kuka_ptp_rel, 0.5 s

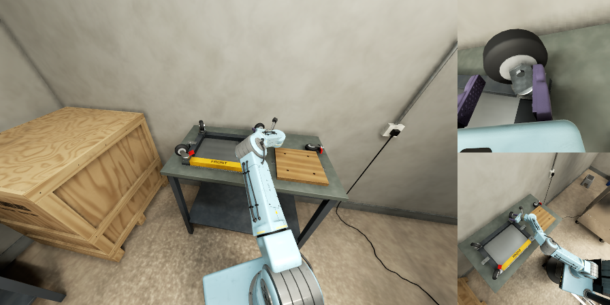R joints 2 70 -53 69 -22 -58 -78, 824 -297 83, 95 -8 -29, -15 -96 -23, 65. Torso joints 490. Camera 23 162 617, 75 -20 -63, -26 -96 0

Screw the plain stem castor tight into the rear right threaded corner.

PTP_REL {A1 -7.87, A2 -0.89, A3 -14.42, A4 -0.05, A5 -30.02, A6 4.44, A7 26.96}
GRIP(25.4)
SET_torso({t1 0.8})
